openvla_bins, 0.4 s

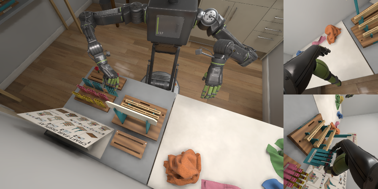R -187 -42 772, -22 89 40, 93 32 -20, 32, tips 15 14 124, 15 79 125, 6 45 63, -10 42 56, -22 42 51. L 346 -39 731, 4 46 89, 21 -87 45, 96, tips 15 12 123, 21 -106 124, 4 -106 125, -13 -107 122, -28 -104 102. Base. Camera 876, -3 -47 -88

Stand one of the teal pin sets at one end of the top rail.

162 157 74 128 128 128 45 128 128 128 128 128 128 128 128 128 128 128 128 128 128 128 128 128 128 128 128 128 255 128 128 128 128 128 128 128 128 128 128 128 128 128 128 128 128 128 128
